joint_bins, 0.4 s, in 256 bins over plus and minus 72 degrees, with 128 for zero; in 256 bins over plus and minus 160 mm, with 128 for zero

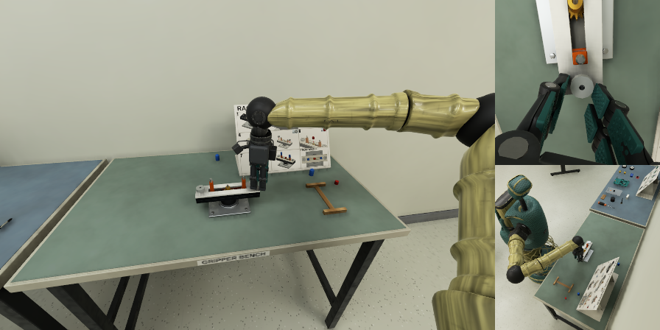R joints 123 49 68 116 111 85 -2, 644 -191 93, 0 0 -100, 89 -45 0, 33. Torso joints 467. Head -14 32. Camera 137 -23 487, 82 -21 -53, -24 -97 0

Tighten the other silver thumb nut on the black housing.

120 128 137 125 125 133 48 75 128 128 128
